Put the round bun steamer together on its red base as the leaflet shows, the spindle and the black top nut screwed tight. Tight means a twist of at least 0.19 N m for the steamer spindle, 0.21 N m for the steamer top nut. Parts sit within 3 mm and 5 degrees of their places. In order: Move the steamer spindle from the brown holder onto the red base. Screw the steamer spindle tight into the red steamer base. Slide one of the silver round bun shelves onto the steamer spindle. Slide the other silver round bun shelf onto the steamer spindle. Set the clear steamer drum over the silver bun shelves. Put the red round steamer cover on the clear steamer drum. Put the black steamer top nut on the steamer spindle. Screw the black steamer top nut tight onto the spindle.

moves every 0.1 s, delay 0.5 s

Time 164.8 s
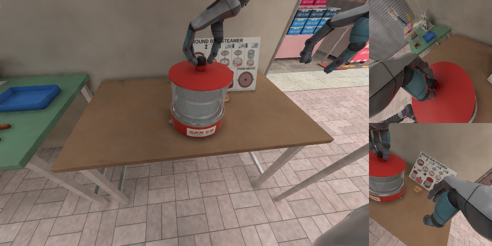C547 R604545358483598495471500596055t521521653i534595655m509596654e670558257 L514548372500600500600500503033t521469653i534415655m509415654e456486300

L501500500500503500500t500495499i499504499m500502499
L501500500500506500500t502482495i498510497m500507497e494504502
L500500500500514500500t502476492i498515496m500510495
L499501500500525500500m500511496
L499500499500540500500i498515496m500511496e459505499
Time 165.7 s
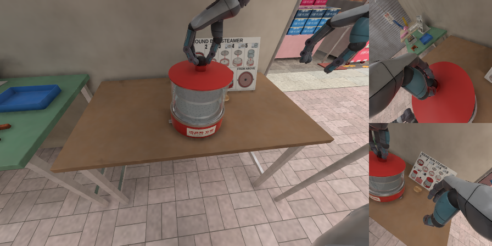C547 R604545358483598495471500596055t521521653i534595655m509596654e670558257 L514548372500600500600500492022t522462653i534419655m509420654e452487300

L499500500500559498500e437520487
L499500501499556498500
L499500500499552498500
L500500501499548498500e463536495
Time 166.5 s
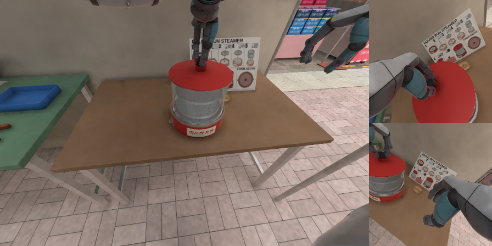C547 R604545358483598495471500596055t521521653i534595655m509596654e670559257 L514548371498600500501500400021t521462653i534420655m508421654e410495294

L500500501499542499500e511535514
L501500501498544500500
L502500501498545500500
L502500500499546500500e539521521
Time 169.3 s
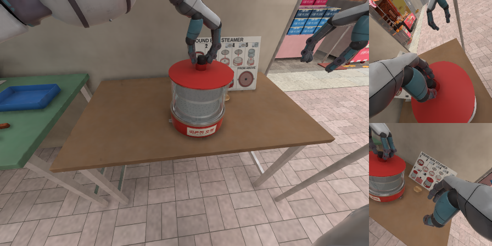C547 R604544358483598495471500596055t521521653i534595655m509596654e670558257 L513547372499600499411498454033t522469653i534415655m509415654e401513295

L501501500501448501500
L502500500501446501500i499500500
L503498500501444502500e555475512
L502499500500443502500
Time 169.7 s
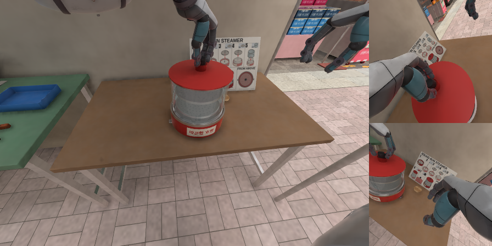C547 R604545358483598495471500596055t521521653i534595655m509596654e670558257 L513548372500600499451499413033t522469653i534415655m509415654e401499291

L501499501500443502500e566481511
L501501501500443502500e563488509
L501500501500448503500
L501500500499457502500e547501507
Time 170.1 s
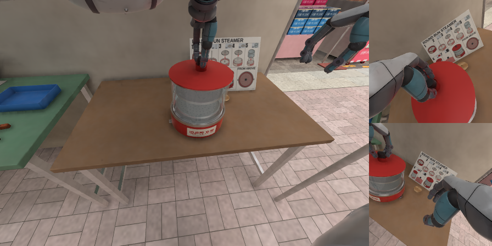C547 R604545358484599495471500596055t521521653i534595655m509596654e670558257 L514548371501600499519499402033t522469653i534415655m509415654e413497296

L500500500499471502500e533495501
L500499500500485502500
hold
hold
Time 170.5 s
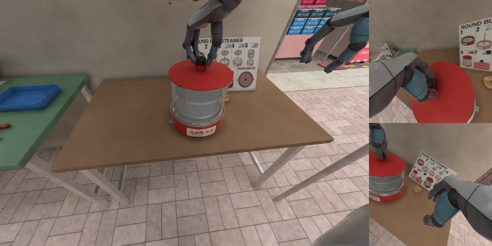C547 R604545358484599495471500596055t521521653i534595655m509596654e670558257 L514548372502600500583498444033t522469653i533415655m509415654e435491300

hold
L500500500500501500500i500503499
Lt500497500i500506499m500504500
L500500500500501500500i500506500
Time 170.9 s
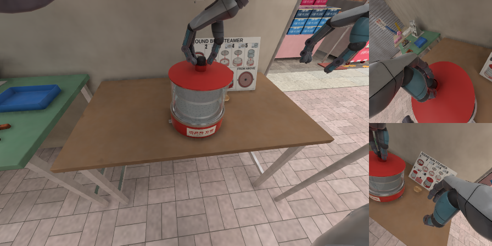C547 R603545358483598495471500596055t521521653i534595655m509596654e670558257 L514548372500600500599500485033t522469653i533415655m509415654e449490302

L500500500500502500500t500496500i500499500m500504500
L501500500500503500500t500497500m500504500
L501500500500507500500t500502500i500501499m500499500
L500500500500522500500t500490497i499509498m500505498e481492495
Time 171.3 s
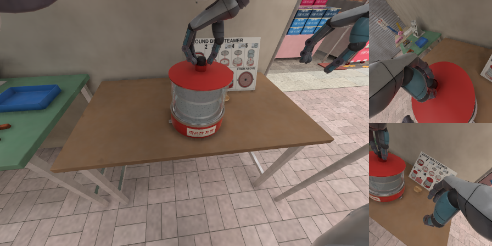C547 R604545358483598495471500596055t521521653i534595655m509596654e670558257 L514548372500600500599500485032t522469653i533417655m509415654e450490302

L499500500499538499500t502479494i499515497m499510496
L499500499499547499500t503472491i498517496m499514495
L499500499500548499500t502471490i498517495m499514494e446511494
L499500499500549499500
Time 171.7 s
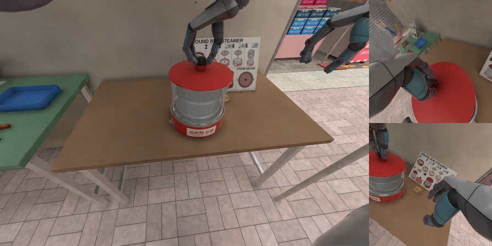C547 R604545358483598495471500596055t521521653i534595655m509596654e670558257 L514548372499600500598501482027t522465653i533417655m509419655e449490302

L499500500500549499500t501471489i497518494m500514494
L499500500500549499500
L499500500500549498500e449525490
L499500500499549498500
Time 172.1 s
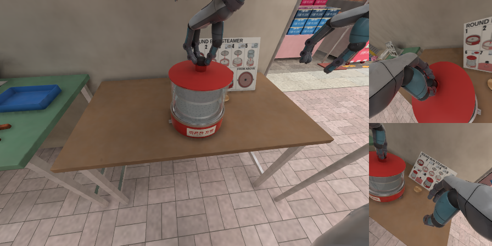C547 R604545358483598495471500596055t521521653i534595655m509596654e670558257 L514549372499600499576500435021t523462652i534421655m508421654e437488299

L500500500499549498500e462531493
L500500500499547498500t497471489i498519494m500512495e471529495
L500500500499544498500e480524497
L500500500500535499500
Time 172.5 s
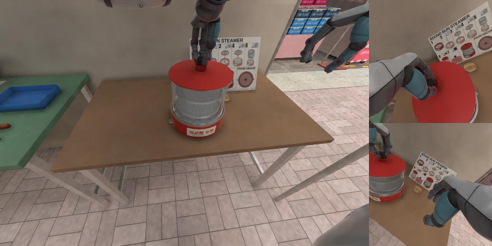C547 R604545358483598495471500596055t521521653i534595655m509596654e670558257 L514548371498600500518501402020t525462652i533420655m508422653e417494296

L501500500500525499500t494471489
L501500499500496500500
hold
R501499499 L501499499
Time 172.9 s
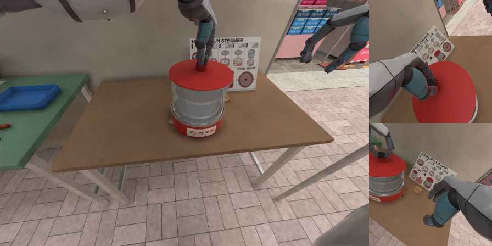C547 R604545358483598495471500596055t521521653i534595655m509596654e670558257 L513548372499600500454500411020t527462652i533420655m508423653e402505293

hold
Lt495471489i498518494
L500500500499502500500
L500500500500509500500
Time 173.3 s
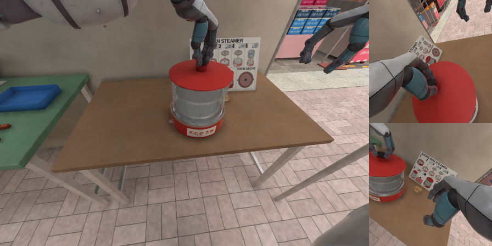C547 R604545358483598495471500596055t521521653i534595655m509596654e670558257 L513548372499600501440500420020t526462652i533420655m508423654e399511293

L500500500500515500500
L500500500500513500500t493471489
hold
hold
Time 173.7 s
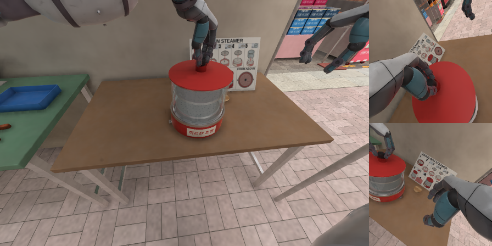C547 R603545358483598495471500596055t521521653i534595655m509596654e670558257 L513548372499600501442500419020t525462652i534421655m508422654e399509293

hold
hold
L500499500t496478493i498514496m500508497
Lt497492498i499505499m500503499
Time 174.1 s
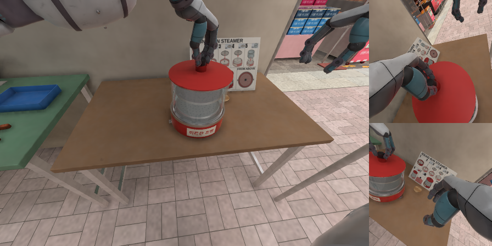C547 R603545358483598495471500596055t521521653i534595655m509596654e670558257 L513548372499600501431501428020t526462652i534420655m508423654e399513294

Lt500501500i500499500m500499500
hold
L500499500t499500500i500499500m500499500
L500498499t499500500m500499500
L500495499500500500500t499502500i500498500m500497500e501493499
L500492500t498507500i500493500m501492500
L500488500t496512500i499489499m501488500
L500486500t496513500i499489499m501488500
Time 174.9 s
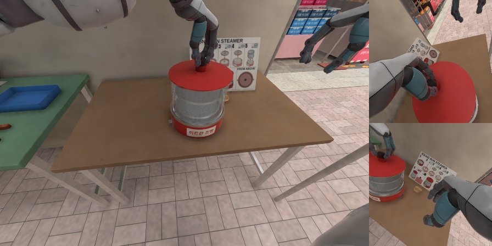C547 R603545358483598495471500596055t521521653i534595655m509596654e670558257 L513548372499600501430500428024t526464653i534418655m508421654e399513294

L500480500t497511500i500490499m501489500
L499477499499499500500t499510500i500491500m500490500
L494479492499497499500t499511500i500490500m500489500
L488482485498495498500i500492500m500492500e486488488
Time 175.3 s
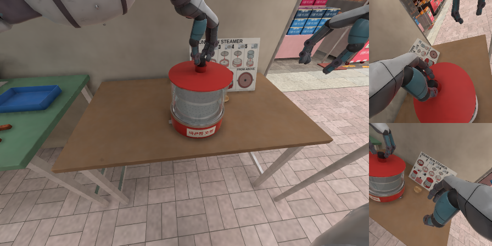C547 R603546358483598495471500596055t521521653i534595655m509596654e670559257 L513547372499600501430500428033t525469653i534414655m508416654e399512294

L480486477498493497500i500495500m500495500
L476488472498492497500t500502500
L472492467497491496500
L471494465496490496500e464495471
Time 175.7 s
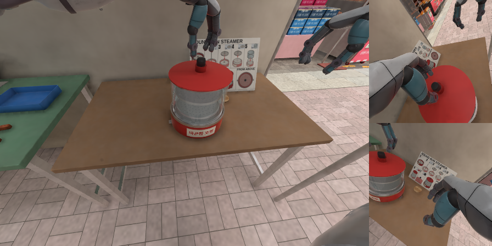C547 R603546358483598495471500596055t521521653i534595655m509596654e670559257 L512539372499600500431500428061t522483653i534401654m509401654e400509294

L469495464496490495500
L470494464496490496500
L473495467496491496500
L478496472497493497500
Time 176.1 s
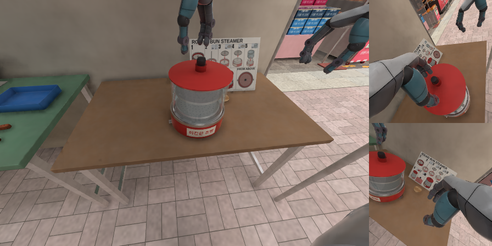C547 R603545358483598495471500596055t521521653i534595655m509596654e670558257 L506533363503600499437501422074t521489653i534395654m509395654e391505287

L483497480498496498500e482499480
L488498486498498499500
L494499492
hold
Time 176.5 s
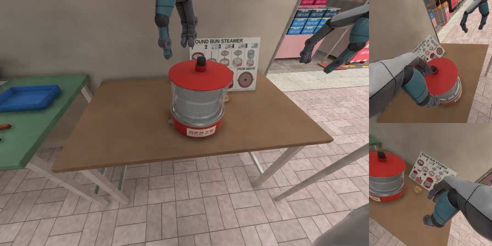C547 R603545358483598495471500596055t521521653i534595655m509596654e670558257 L493530347511599495451501413075t521490653i534395654m509395654e377504275

hold
hold
hold
hold
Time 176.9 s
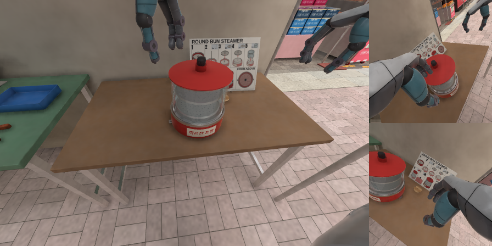C547 R603545358483598495471500596055t521521653i534595655m509596654e670558257 L487529339514599494456501410075t521490653i534395654m509395654e369504266

L499500500
hold
hold
hold
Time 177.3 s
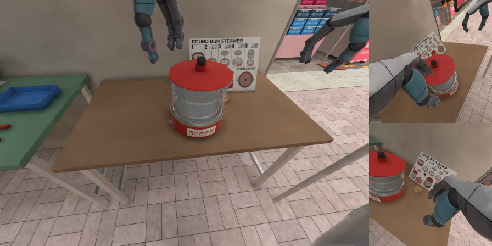C547 R603545358483598495471500596055t521521653i534595655m509596654e670558257 L486529339514599493455500410075t521490653i534395654m509395654e368504266

hold
hold
hold
hold
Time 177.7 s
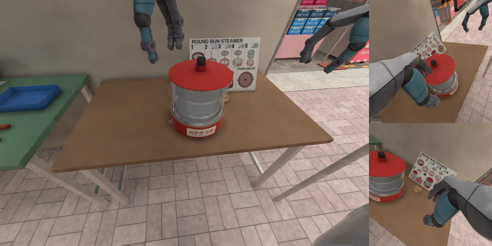C547 R603545358483598495471500596055t521521653i534595655m509596654e670558257 L486529339514599493455500410075t521490653i534395654m509395654e368504266

hold
hold
hold
hold
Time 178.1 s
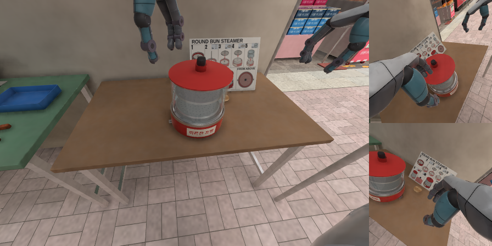C547 R603545358483598495471500596055t521521653i534595655m509596654e670558257 L486529339514599493455500410075t521490653i534395654m509395654e368504266

done
